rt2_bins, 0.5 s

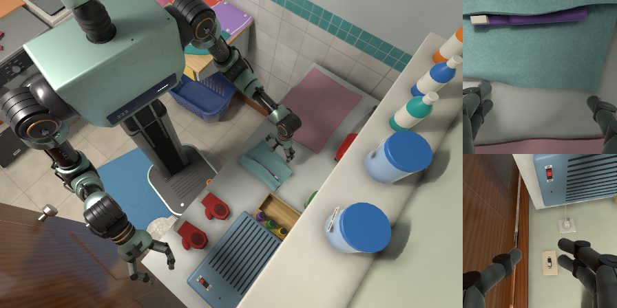R 511 -260 1211, 77 0 -64, 0 100 0, 45, tips 0 -32 145, 12 31 146, -12 30 146. L 401 382 913, 0 0 -100, -100 -5 0, 120, tips 0 69 146, 12 -68 147, -12 -68 147. Base. Camera 617 -85 2033, -28 24 -93, 65 76 0

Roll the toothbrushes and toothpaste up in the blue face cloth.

0 128 128 128 128 128 128 163 128 128 128 128 128 128 128 128 128 131 126 110 129 128 135 13 128 128 128 128 128 128 128 128 128 128 128 128
